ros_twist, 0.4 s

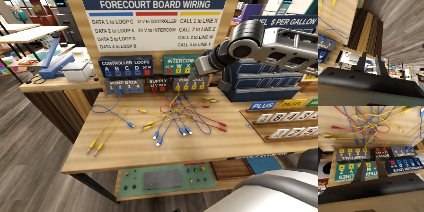R 446 -330 239, 64 0 -77, 0 100 0, 28. L 445 330 240, 64 0 -76, -1 100 0, 27. Base. Head -23 43. Camera 116 -33 470, 67 -29 -68, -39 -92 0

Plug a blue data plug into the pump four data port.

right_twist: {linear: {x: -0.011, y: 0.026, z: -0.014}, angular: {x: 0.00, y: 0.00, z: 0.41}}
right_gripper: {position: 0.028}
left_twist: {linear: {x: 0.000, y: 0.000, z: 0.000}, angular: {x: 0.00, y: 0.00, z: 0.00}}
left_gripper: {position: 0.027}
cmd_vel: {linear: {x: 0.000, y: 0.000}, angular: {z: 0.000}}
head: {pan: 0.00, tilt: 0.00}
